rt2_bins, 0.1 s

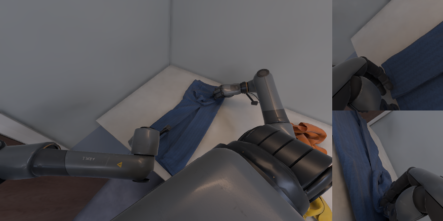R 383 -576 840, 48 10 -87, 45 83 34, 0, tips 15 48 120, 24 54 124, 6 57 125, -13 50 121. L 321 -57 835, -20 -6 -98, -93 -29 21, 26, tips 17 -25 124, 25 -68 125, 6 -68 124, -15 -69 121. Base. Head -31 52. Camera 115 -39 1350, 53 -32 -78, -52 -85 0

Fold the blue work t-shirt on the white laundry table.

0 128 128 128 128 128 128 254 128 128 128 128 128 128 128 128 128 128 128 128 122 126 128 127 131 128 184 128 128 128 128 128 128 128 128 128 128 128 128 128 128 128 128 128
